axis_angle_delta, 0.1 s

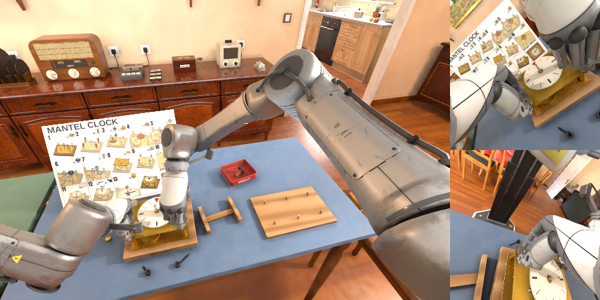R 532 -14 98, -3 1 -100, -93 38 3, 7, tips 16 34 134, 17 68 135, 7 47 73, -11 44 65. L 540 129 97, 3 1 -100, -99 10 -3, 8, tips 16 -32 134, 17 -66 135, 7 -47 76, -11 -43 68. Base. Camera 140 -23 638, 76 -23 -61, -28 -96 0

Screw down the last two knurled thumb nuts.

right position: 0.0 0.0 0.0; rotation: 0.01 0.00 -1.00 31.0; gripper: 0.0; thumb: 0.2 1.7 -0.5; index: 0.3 -1.6 -0.5; middle: 0.0 0.0 -0.3; ring: 0.0 0.1 -0.2
left position: -0.1 0.0 0.0; rotation: -0.03 0.01 -1.00 31.0; gripper: 0.0; thumb: 0.1 -1.7 -0.5; index: 0.3 1.6 -0.5; middle: 0.0 0.0 -0.3; ring: 0.0 0.0 -0.2
base: 0.0 0.0 0.0
